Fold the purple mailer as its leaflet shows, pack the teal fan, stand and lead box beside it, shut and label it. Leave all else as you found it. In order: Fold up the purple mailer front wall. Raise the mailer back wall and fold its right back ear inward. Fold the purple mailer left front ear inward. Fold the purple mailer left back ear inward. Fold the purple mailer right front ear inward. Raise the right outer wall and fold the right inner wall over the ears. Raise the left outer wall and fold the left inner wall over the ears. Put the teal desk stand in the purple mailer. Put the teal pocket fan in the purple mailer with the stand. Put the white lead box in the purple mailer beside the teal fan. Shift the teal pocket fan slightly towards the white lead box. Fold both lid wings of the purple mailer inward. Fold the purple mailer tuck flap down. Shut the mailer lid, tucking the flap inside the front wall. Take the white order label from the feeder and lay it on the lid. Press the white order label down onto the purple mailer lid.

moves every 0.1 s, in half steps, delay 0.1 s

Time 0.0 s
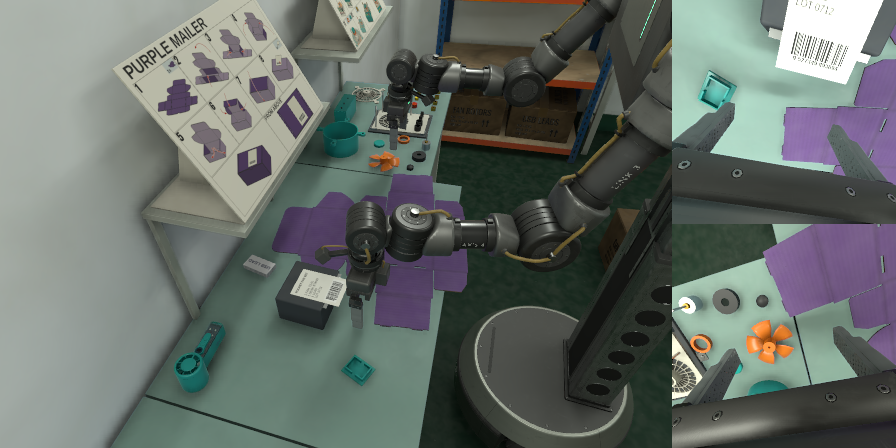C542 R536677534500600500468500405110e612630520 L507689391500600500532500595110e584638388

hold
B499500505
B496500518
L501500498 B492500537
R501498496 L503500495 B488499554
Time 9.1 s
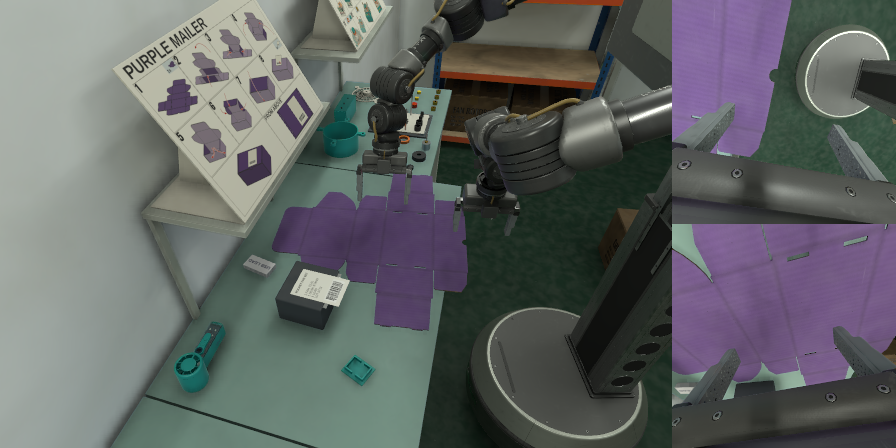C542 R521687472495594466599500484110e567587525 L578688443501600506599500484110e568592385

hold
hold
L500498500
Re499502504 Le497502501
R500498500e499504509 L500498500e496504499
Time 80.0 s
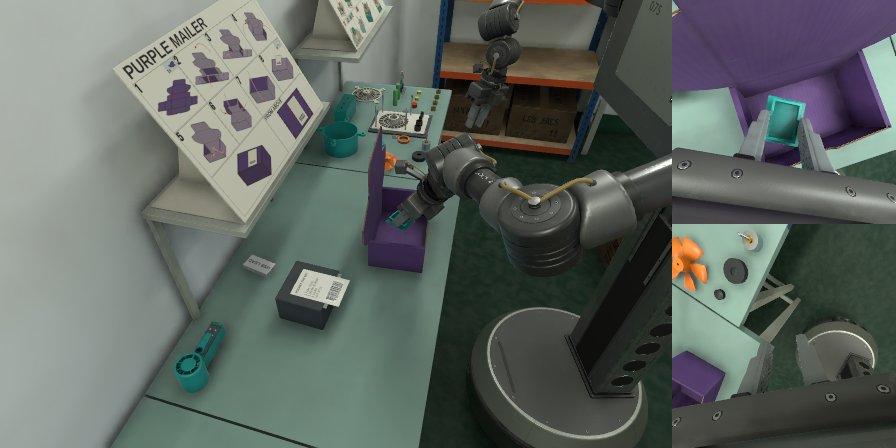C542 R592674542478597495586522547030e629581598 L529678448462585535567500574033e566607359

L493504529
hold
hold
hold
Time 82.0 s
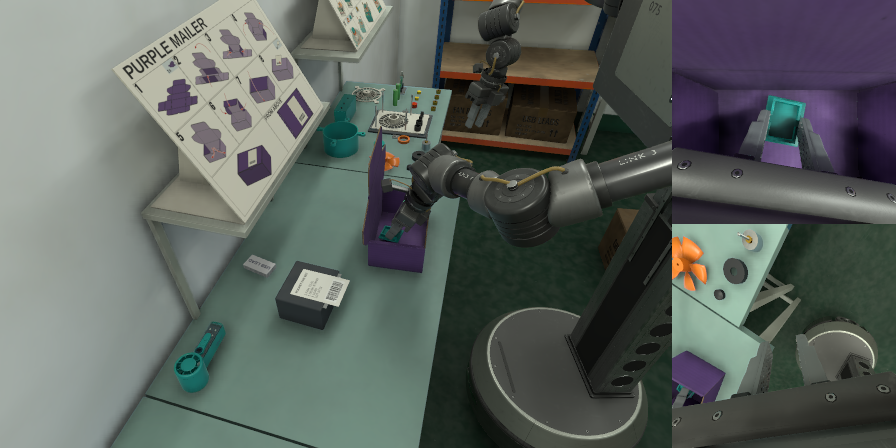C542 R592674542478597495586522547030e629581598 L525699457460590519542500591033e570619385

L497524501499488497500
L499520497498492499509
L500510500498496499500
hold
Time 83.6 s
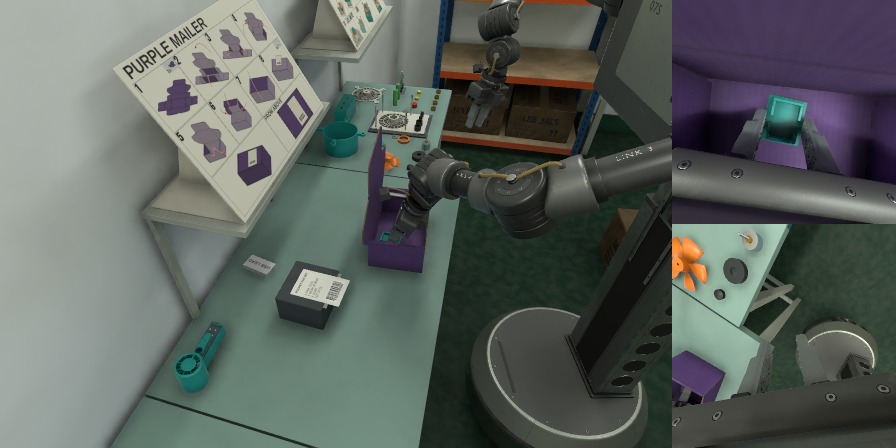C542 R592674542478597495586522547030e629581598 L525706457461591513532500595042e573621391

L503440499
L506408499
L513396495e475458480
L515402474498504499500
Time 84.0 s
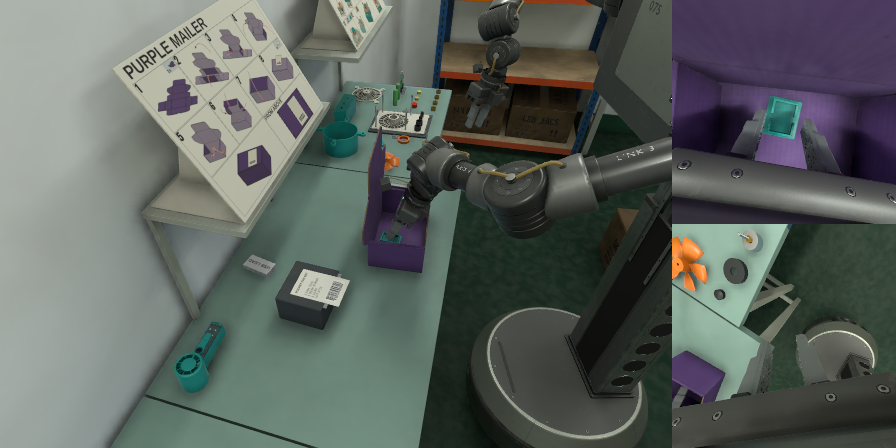C542 R592674542478597495586522547030e629581598 L526696457461591513532500595042e570618389

L515424445497508498503
L514454408495514497500e484474409
L513476381495518497504e488466383
L516488363493520496500e491452368
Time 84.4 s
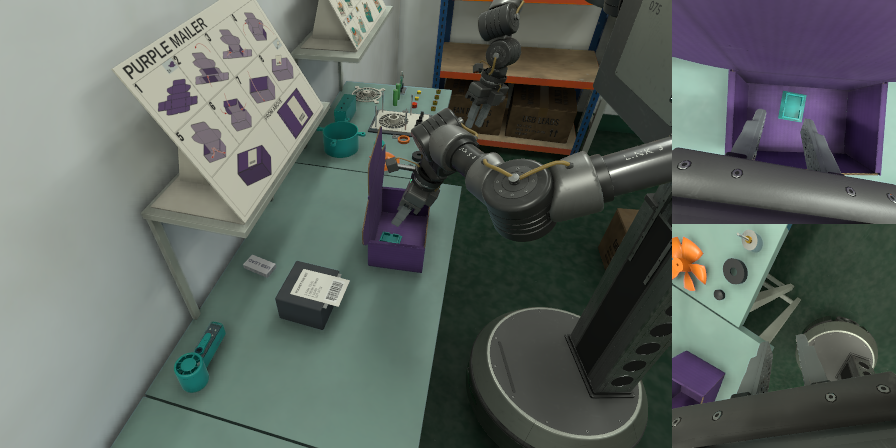C542 R593674542478597495586522547030e629581598 L528681450462591514536501593042e566611377

L516490363493522496500e502452369
L517490364493524496500e518464367
L517490364493524496503e533474370
L518492367493524496500e542478374
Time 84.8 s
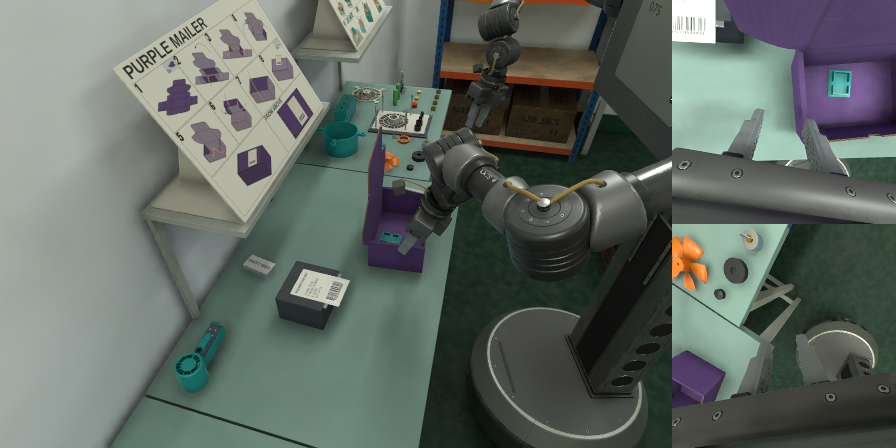C542 R592674542478597495586522547030e629581598 L531678424466593515549504587046e566602351

L516490366493524496500
L516492366493526496500
L515490368495526497505
L517490369494524498500
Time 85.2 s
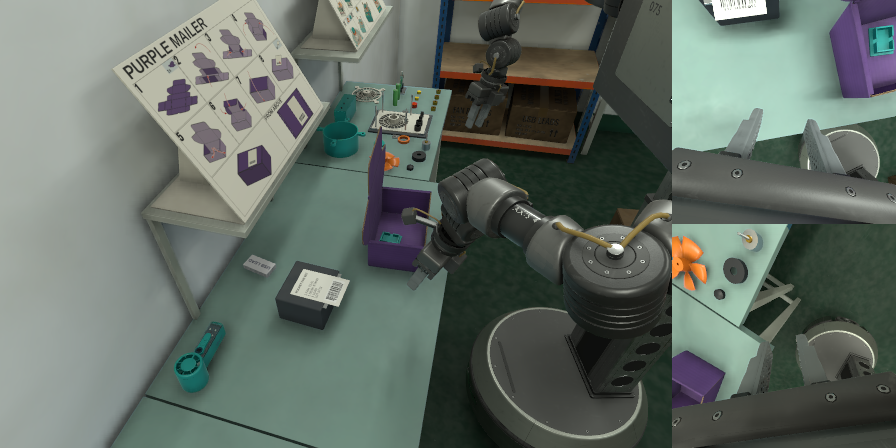C542 R592674542478597495586522547030e629581598 L534676397471594516563506577049e576598327

L516490366494524498500
L515492368492524497500e569468419
L516492366494524498504e567464430
L515490368494524498500
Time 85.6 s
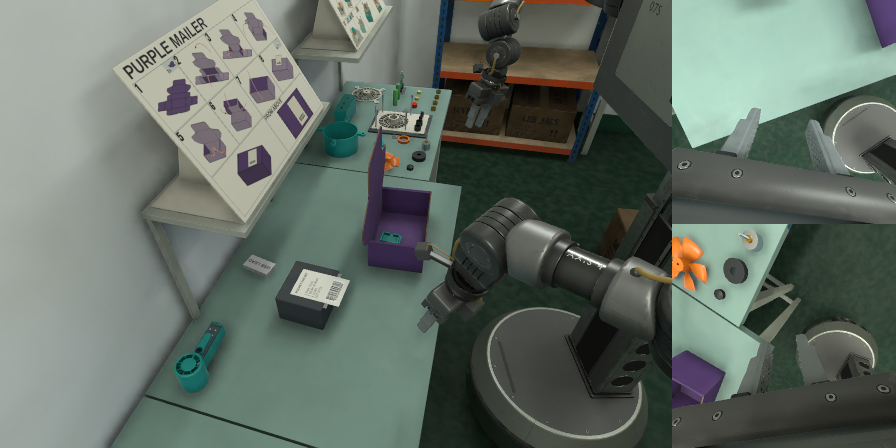C542 R592674542478597495586522547030e629581598 L538674367476596517577508563054e590593308

L517492369494522498500
L515490368494520498500
L516492366494518498500
L513490366494518498500
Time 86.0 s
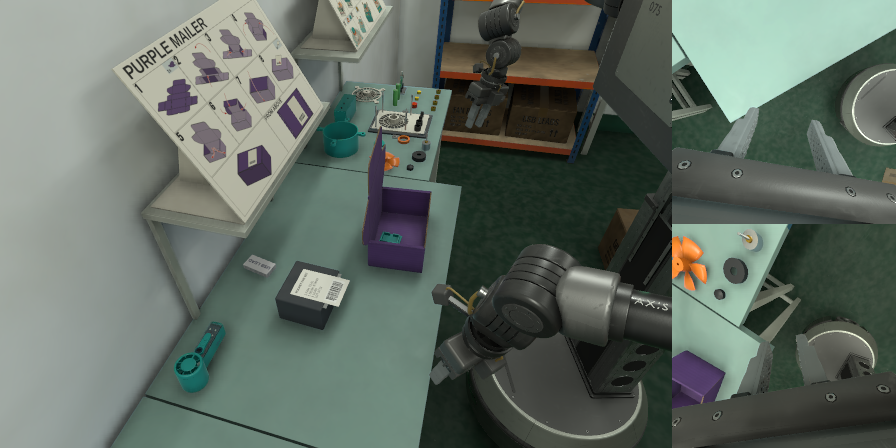C542 R592674542478597495586522547030e629581598 L541672341479596517586510550058e603587296

L515490368496516499500
L513490366496514499500
L513490366496512499500e525480485
L512490368494512501500
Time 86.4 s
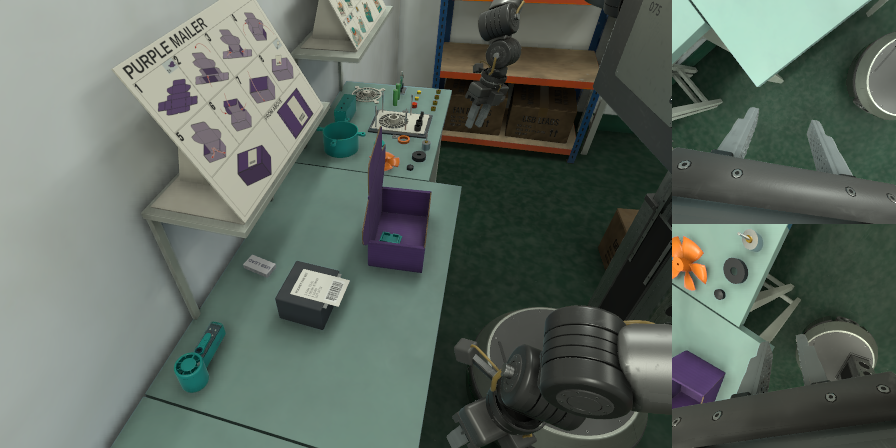C542 R592674542478597495586522547030e629581598 L544670313482597516591510540058e613584291

L513490366494510501500
L513490366496510499500
L512490375496508499500
L506494420496506499500
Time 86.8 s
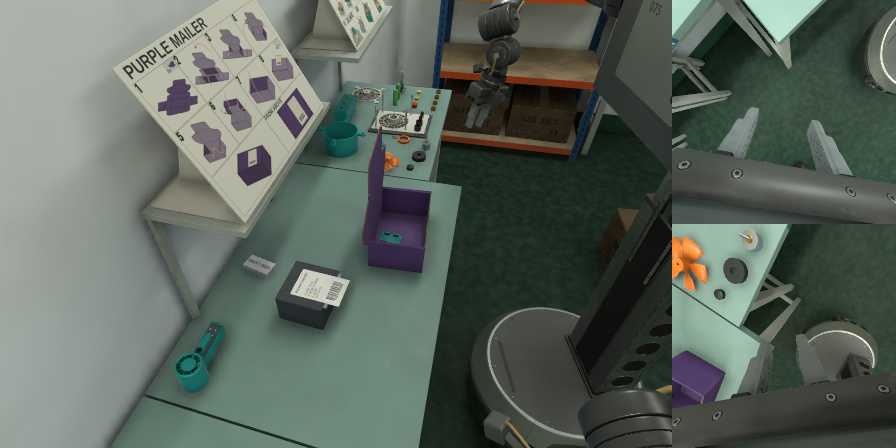C542 R593674542478597495586522547030e629581598 L546668287483597515594511533058e615581290

L504498466
hold
hold
hold
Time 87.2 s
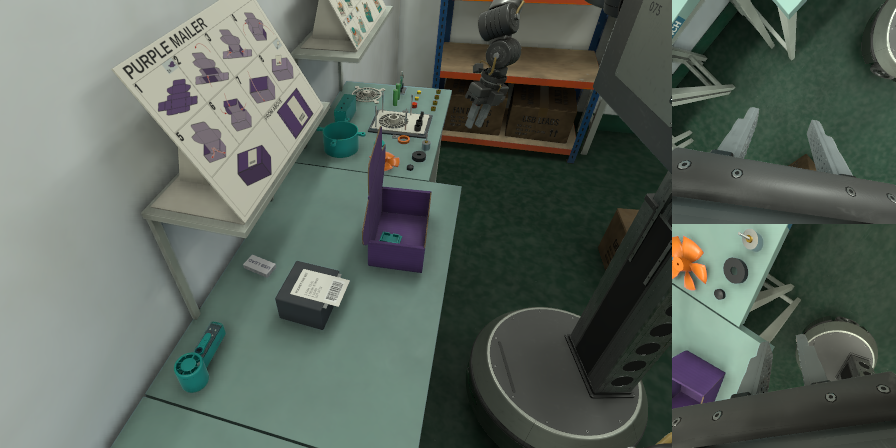C542 R592674542478597495586522547030e629581598 L547667276484598514595512530058e612581291

hold
hold
L499502502
hold
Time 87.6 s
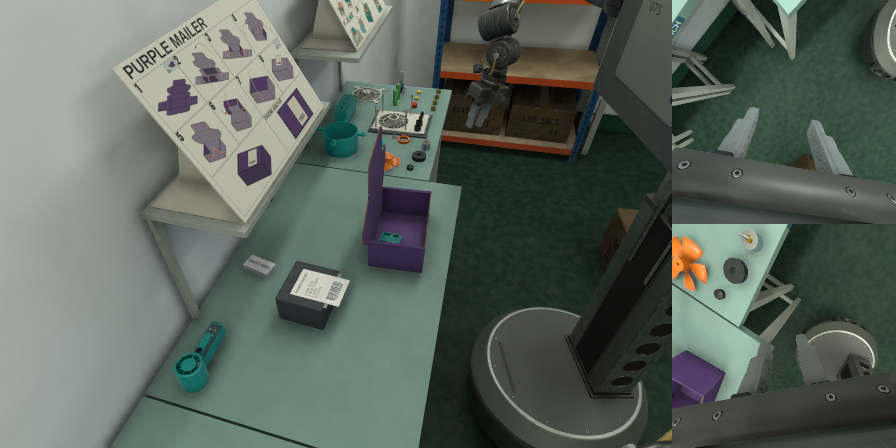C542 R592674542478597495586522547030e629581598 L547667276484598513595512530058e612581291

hold
hold
B501500500
B507500502
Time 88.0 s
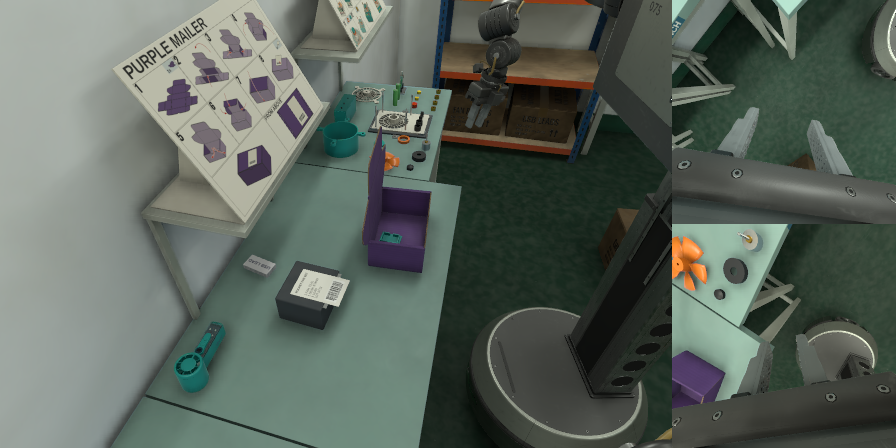C542 R592674542478597495586522547030e629581598 L547667277484598513595512530058e612581291

B520500504
B535500507
B547500508
B557500510
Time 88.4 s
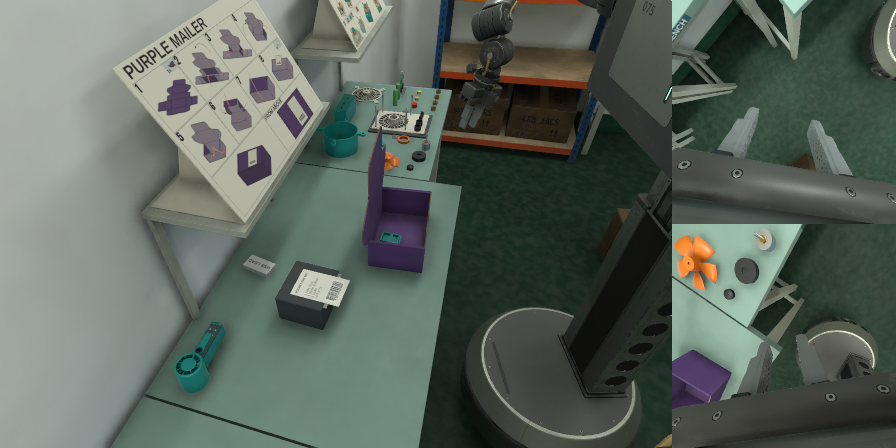C542 R585674540477597495585523548030e620581597 L544666274483598513594513532058e607581290

B563500512
B566500514
B563501514
B558501514
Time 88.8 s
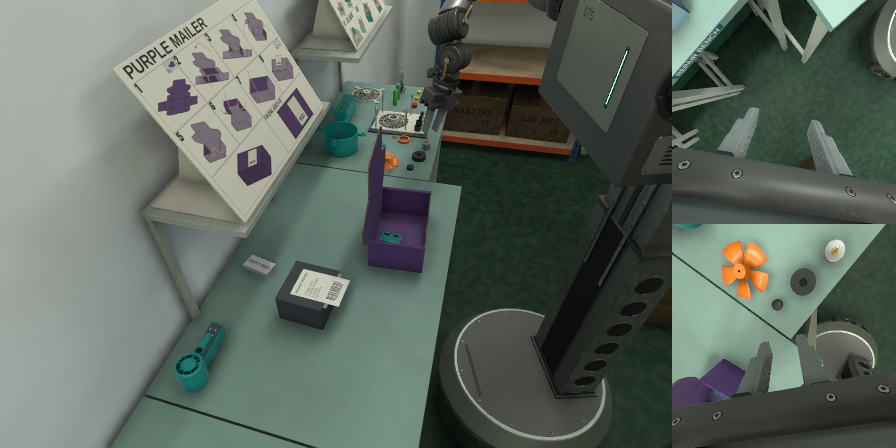C542 R556674537478597494583522551030e590581595 L523667270483598512593512535058e588581287

B548500511
B536500507
B523500505
B509500502
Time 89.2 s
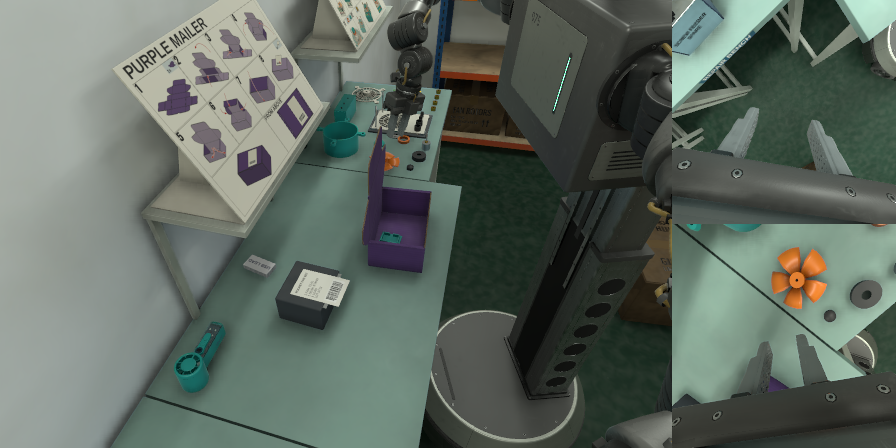C542 R531674533479597494582521554030e565581592 L507668265483598512592511537058e572581285

B501500493
B499500480
B500500466
R498502503 L493500503 B500500453
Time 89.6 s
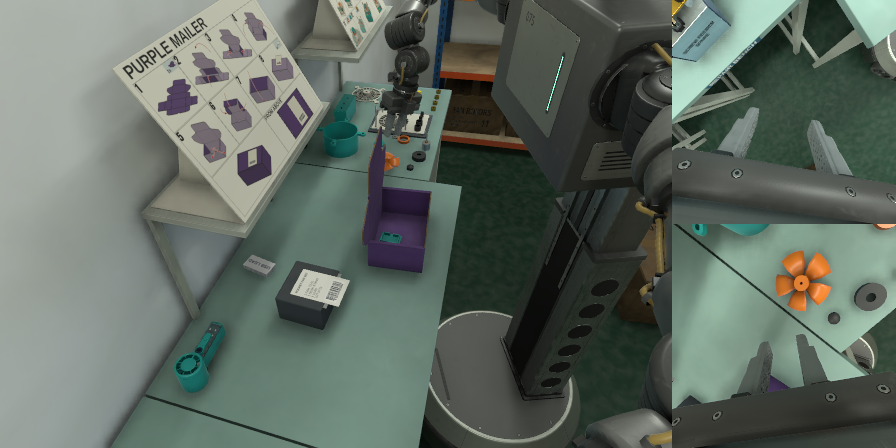C542 R532674534478597494583522552030e565581593 L503667267483598512593512536058e567581285

B500500442
L497500505 B500500433
R504498501 L502498504 B500500426
R504498501 L501498503 B500500422
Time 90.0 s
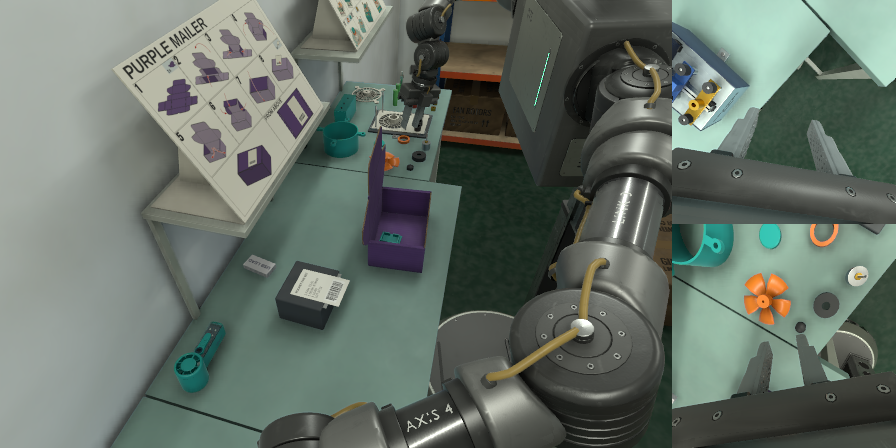C542 R548674547478597498590522538030e590581599 L476667287485598515597512521058e543581295

B500500420
B500500421
B500500423
B500500429
